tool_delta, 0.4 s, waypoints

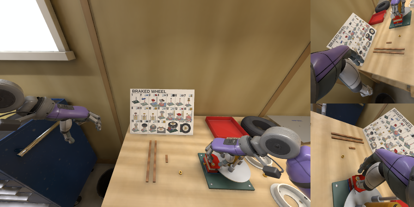R 254 437 233, 3 100 -3, -74 4 67, 19, tips 15 30 124, 24 64 125, 7 64 126, -10 40 66. L -263 306 268, 0 100 0, -72 0 -69, 75, tips 15 -2 125, 24 -92 126, 7 -92 126, -10 -40 66. Base. Head 1 33. Camera 1373, 0 54 84, 100 0 0

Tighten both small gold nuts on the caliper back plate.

R499501509500498447501t500500500i501500500m500500500r500500500 L500500500500500500499i500500500m500500500r500500499 B500500500 E501499
